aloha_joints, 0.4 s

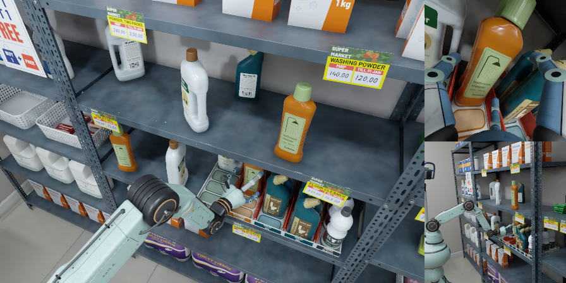R joints 20 55 95 -3 -65 94, 719 -255 139, 96 -30 0, -30 -96 -3, 130, tips 0 -73 147, 64 36 147, -63 36 147. Torso joints 313. Base. Camera -38 -436 1071, 66 30 -69, 41 -91 0
[0.347, 0.967, 1.662, -0.051, -1.140, 1.647, 0.91, 0.000, -0.073, 0.147, 0.064, 0.036, 0.147, -0.063, 0.036, 0.147, 0.313, 0.000, 0.000, 0.000]

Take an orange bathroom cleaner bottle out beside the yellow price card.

[0.342, 1.024, 1.503, -0.048, -1.036, 1.650, 0.91, 0.000, -0.073, 0.146, 0.063, 0.036, 0.146, -0.063, 0.036, 0.146, 0.313, 0.000, 0.000, 0.000]
